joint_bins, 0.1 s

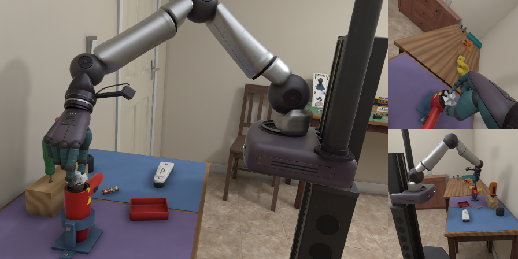R joints -11 51 35 79 12 43 -80, 474 395 164, 0 -1 -100, -24 97 0, 24, tips 14 20 124, 15 74 125, 6 45 62, -10 43 56, -22 42 51. Torso joints 721. Base. Camera 96 907 463, 24 -93 -29, -96 -27 9

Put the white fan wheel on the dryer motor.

128 128 128 128 128 128 128 27 128 119 130 127 137 130 128 128 128 128 128 128 128 128 128 128 128 128 128
